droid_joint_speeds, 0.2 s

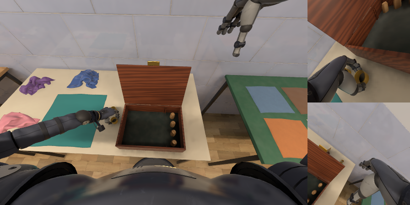R joints 117 58 -75 121 89 -99 62, 444 -219 537, 0 0 -100, 100 0 0, 96, tips 15 -12 123, 21 106 124, 4 106 125, -13 107 122, -28 104 102. L joints 26 67 -68 107 44 -26 15, 418 268 27, 0 0 -100, -80 61 0, 36, tips 16 -21 124, 24 -71 125, 6 -72 125, -10 -40 61, -21 -39 55. Torso joints 807. Base. Head 0 57. Camera 120 0 705, 54 0 -84, 0 -100 0

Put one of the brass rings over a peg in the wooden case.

[0.00, 0.00, 0.00, 0.00, 0.00, 0.00, 0.00, 0.00, 0.000, 0.000, 0.000, 0.000, 0.000, 0.000, 0.000, 0.000, 0.000, 0.000, 0.000, 0.000, 0.000, 0.000, 0.000, 0.00, 0.00, 0.00, 0.00, 0.00, 0.00, 0.00, 0.78, -0.003, -0.006, -0.003, -0.002, 0.006, 0.001, 0.001, 0.005, -0.001, 0.001, 0.001, -0.014, -0.003, 0.000, -0.005, 0.000, 0.000, 0.000, 0.00, 0.00, 0.00]
